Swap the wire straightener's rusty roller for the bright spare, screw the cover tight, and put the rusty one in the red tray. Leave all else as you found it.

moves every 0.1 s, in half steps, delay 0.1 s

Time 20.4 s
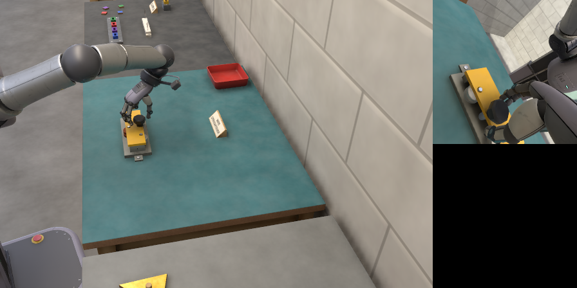C537 R442690533500600500406501466047t512510604i520569606m505569605r492534556e420624488

R498498500500644500500e495538376
R496496500500644502500e483538368
R496496500500644502500
R496496502500638502500
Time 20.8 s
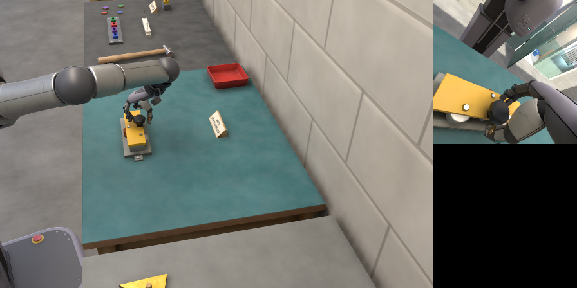C537 R443690533501600500413501549047t512510604i520569606m505569605r492534556e418630467

R496496504502598502500
hold
hold
hold
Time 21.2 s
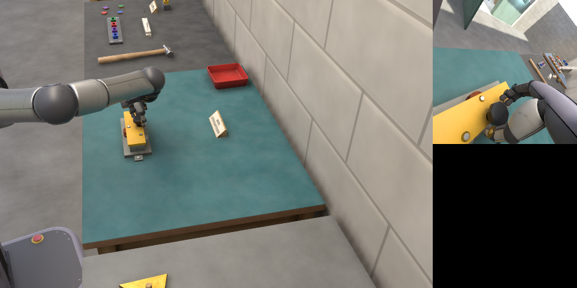C537 R442689533500600500450499587047t512510604i520569606m505569605r492534556e413630457

hold
hold
Rt501505500i500495499m501495500
R498500500498498500500
R498500500498494498500t500505500i500495500m500495500
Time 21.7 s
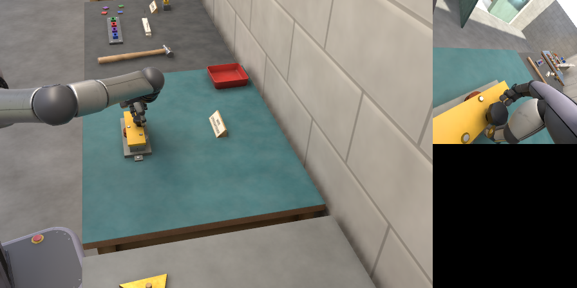C537 R442690533500600500450499587042t512512604i520566605m505567605r492534556e413630457

R498498500500488498500t500499500i500496500m500495500
R498498502500474500500i500496500m500496500
R498498502500454500500i500495500m500496500
R500498502500420500500m500496500
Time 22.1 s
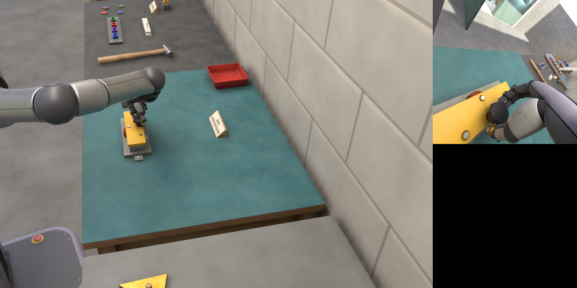C537 R442690533500600500442500582037t512512604i520561605m505561605r492534556e415630460

R500498502500390500500t500503500i500499500m500499500
R498498500500368500500t501510499i500497499m500497499r500500498
R498498500500360500500t501518497i499492498m500494498
R498498500500356500500t501520495i499489497m500491496r500500497
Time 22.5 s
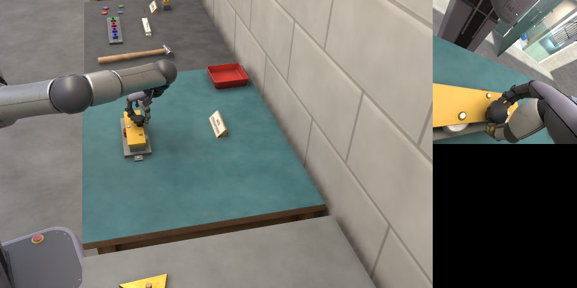C537 R442690533500600500405500530033t513515604i520561605m505560605r492534555e421631476

R498496500500356500500m500491497
R498496500498358500500t502520495i499486497m500489496r500500498
R498496502498358500500r500500498e490466564
R500496502498358500500r500500498e472436559
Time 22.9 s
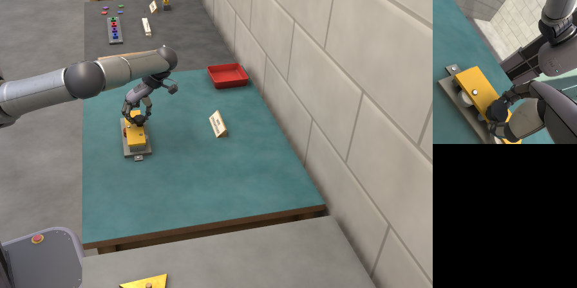C537 R442690533500600500415500448031t512517604i520561605m505560605r492534552e422629490

R500496500500356500500r500500498e461418547
R502496500500356500500
R502496500500356500500r500500498
R502496502500356500500
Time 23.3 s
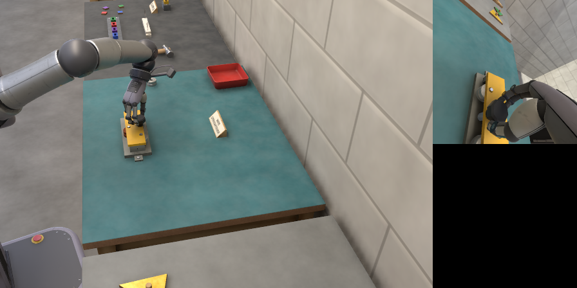C537 R442689533500600500483500401031t512517604i520561605m506560605r492534550e416618494

R502496504502356500500
R502496504502356500500t504519495r500501499
R502496506502356500500
R500496506502356500500
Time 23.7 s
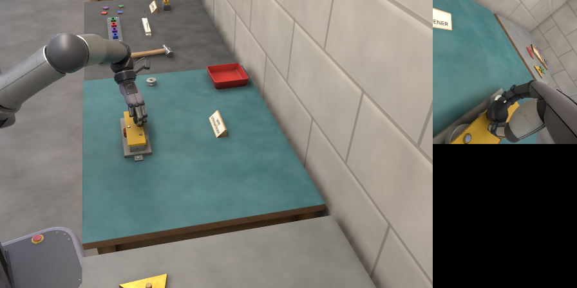C537 R442689532499600499563500422031t511517604i520560605m506560605r492535548e413613483

R500496508502356500500
R498496508502354500500t505521495i498488497m499489497r499501499
R496496508504354500500
R496496508504358500500e469576367
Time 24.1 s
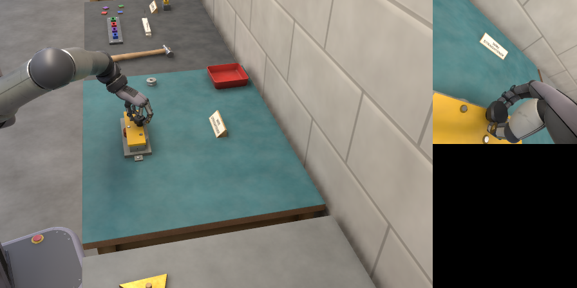C537 R443689532499600498600501496031t512516604i520560605m505558605r491536547e409618461

R494496508504366500500e471580389
R494496508504402498500
R494496508504444498500
hold
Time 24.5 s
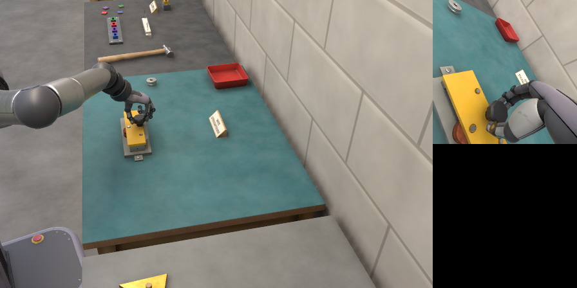C537 R443689533500600499579501562031t513516604i519560605m504558605r491536547e405628447

hold
hold
hold
R494498504502502502500t501513497i500493498m500495498
R494500504502506502500t500502500i500499500m500499500
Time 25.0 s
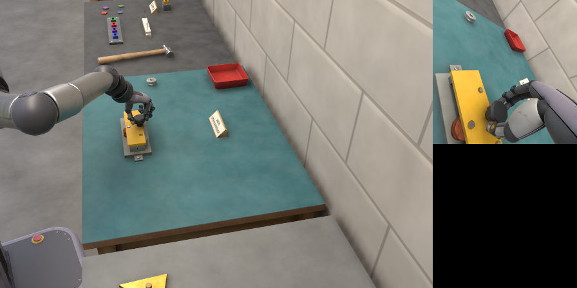C537 R443689533501600499575500566031t513516604i519560605m504558605r491536547e405629447

R494500504502520502500t500499500i500501500m500501500
R494500504502538500500t500498500i500502500m500502500
R494500504502576500500t501497500i500503500m500503500
R496500502502610500500t501494500i500506500m500507500r500499501
